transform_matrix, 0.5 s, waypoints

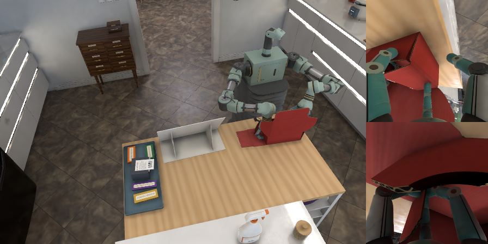R 563 -210 3, 21 -2 -98, 7 100 0, 4, tips 0 -18 129, 4 -3 132, -5 -3 133. L 531 31 77, 34 -42 -84, 4 90 -43, 103, tips 0 53 147, 64 -36 146, -46 -25 147. Base. Camera 1558 -893 1370, -69 9 -72, 21 97 -8
right matrix: -0.974 0.073 0.214 0.563 0.071 0.997 -0.015 -0.210 -0.214 0.000 -0.977 0.003; gripper: 0.004; thumb: 0.000 -0.018 0.129; index: 0.004 -0.003 0.132; middle: -0.005 -0.003 0.133
left matrix: -0.938 0.038 0.344 0.531 -0.117 0.900 -0.419 0.031 -0.325 -0.433 -0.840 0.077; gripper: 0.103; thumb: 0.000 0.053 0.147; index: 0.064 -0.036 0.146; middle: -0.046 -0.025 0.147
base: 0.000 0.000 0.000

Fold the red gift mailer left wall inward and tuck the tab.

right matrix: -0.976 0.073 0.205 0.563 0.070 0.997 -0.021 -0.211 -0.206 -0.006 -0.979 -0.010; gripper: 0.019; thumb: 0.000 -0.005 0.122; index: -0.021 -0.012 0.108; middle: 0.021 -0.012 0.108
left matrix: -0.927 0.114 0.358 0.524 -0.020 0.937 -0.348 0.011 -0.376 -0.329 -0.866 0.081; gripper: 0.088; thumb: 0.000 0.047 0.147; index: 0.063 -0.036 0.147; middle: -0.031 -0.018 0.136
